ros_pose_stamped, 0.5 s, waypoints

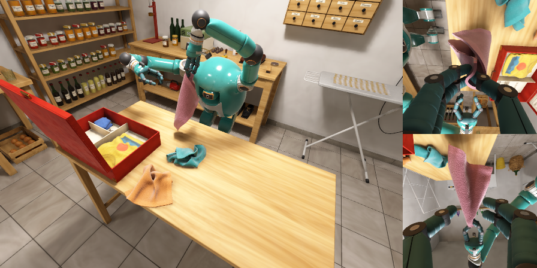R 507 -150 267, 0 94 -33, -100 0 1, 41, tips 0 -30 145, 12 28 147, -12 28 146. L 503 62 364, 0 -21 -98, 100 1 0, 0, tips 0 7 146, 12 -5 147, -12 -6 147. Base. Camera 1251 550 714, -68 -37 -63, -51 86 5
right_pose: {position: {x: 0.5073, y: -0.1499, z: 0.2672}, orientation: {x: -0.575, y: 0.578, z: 0.411, w: 0.408}}
right_gripper: {position: 0.0407}
right_thumb: {thumb_x: 0.0000, thumb_y: -0.0296, thumb_z: 0.1452}
right_index: {index_x: 0.0115, index_y: 0.0284, index_z: 0.1465}
right_middle: {middle_x: -0.0115, middle_y: 0.0280, middle_z: 0.1463}
left_pose: {position: {x: 0.5027, y: 0.0616, z: 0.3637}, orientation: {x: 0.701, y: 0.705, z: -0.076, w: 0.074}}
left_gripper: {position: 0.0000}
left_thumb: {thumb_x: 0.0000, thumb_y: 0.0074, thumb_z: 0.1460}
left_index: {index_x: 0.0115, index_y: -0.0050, index_z: 0.1469}
left_middle: {middle_x: -0.0115, middle_y: -0.0056, middle_z: 0.1475}
base: {forward: 0.0000, left: 0.0000, turn_left: 0.000}

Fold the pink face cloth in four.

right_pose: {position: {x: 0.5073, y: -0.1498, z: 0.2672}, orientation: {x: -0.575, y: 0.578, z: 0.411, w: 0.408}}
right_gripper: {position: 0.0409}
right_thumb: {thumb_x: 0.0000, thumb_y: -0.0295, thumb_z: 0.1449}
right_index: {index_x: 0.0115, index_y: 0.0283, index_z: 0.1466}
right_middle: {middle_x: -0.0115, middle_y: 0.0279, middle_z: 0.1463}
left_thumb: {thumb_x: 0.0000, thumb_y: -0.0215, thumb_z: 0.1278}
left_index: {index_x: 0.0115, index_y: 0.0170, index_z: 0.1345}
left_middle: {middle_x: -0.0115, middle_y: 0.0183, middle_z: 0.1343}
base: {forward: 0.0001, left: 0.0000, turn_left: 0.000}
